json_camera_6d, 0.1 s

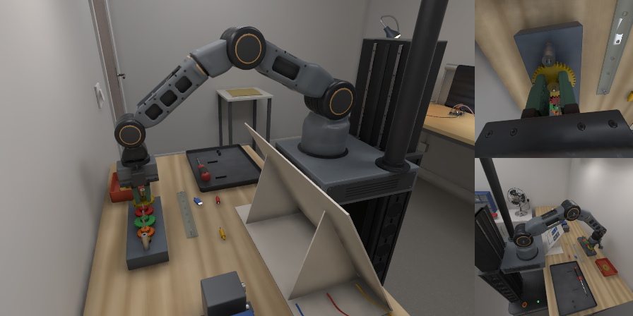R -257 103 761, 2 90 43, 94 -16 31, 17. Base. Camera 498, -1 -90 -43
{"arm": {"position": [-0.257, 0.103, 0.761], "rotation": [-0.354, -0.395, 0.848, 0.935, -0.164, 0.314], "gripper": 0.017}, "base": [0.000, 0.000, 0.000]}

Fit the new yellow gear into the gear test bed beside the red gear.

{"arm": {"position": [-0.257, 0.102, 0.762], "rotation": [-0.354, -0.396, 0.848, 0.935, -0.165, 0.314], "gripper": 0.042}, "base": [0.000, 0.000, 0.000]}
